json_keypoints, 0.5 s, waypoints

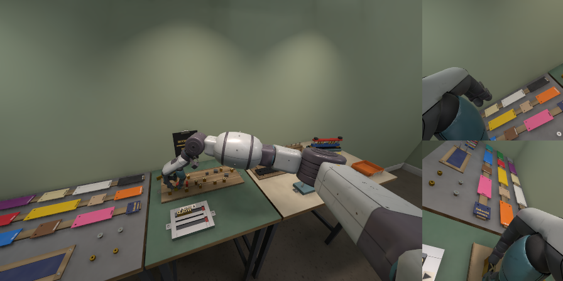R 727 -46 78, -1 -2 -100, 35 94 -2, 3, tips 22 42 153, 24 76 155, 9 54 88. L 560 378 478, 0 0 -100, -100 0 0, 119, tips 22 14 152, 30 -130 154, 6 -130 154. Camera 210 -33 596, 82 -31 -48, -35 -94 0
{"right": {"points": [728.3, -44.2, 197.9, 723.4, -57.1, 78.1, 731.5, -35.3, 77.7], "thumb": [21.6, 41.7, 153.0], "index": [23.6, 76.4, 154.7], "middle": [8.7, 54.4, 88.1]}, "left": {"points": [560.1, 377.4, 598.1, 490.4, 377.6, 478.2, 629.4, 377.5, 478.0], "thumb": [21.5, 13.6, 151.9], "index": [29.9, -129.6, 153.6], "middle": [5.8, -130.2, 154.5]}}

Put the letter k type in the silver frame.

{"right": {"points": [671.6, -71.2, 197.3, 657.9, -79.0, 77.9, 675.5, -69.6, 76.9], "thumb": [21.6, 44.1, 153.0], "index": [23.7, 74.3, 154.3], "middle": [8.7, 54.3, 87.9]}, "left": {"points": [560.3, 378.6, 597.6, 490.8, 378.5, 477.7, 629.8, 378.6, 477.6]}}
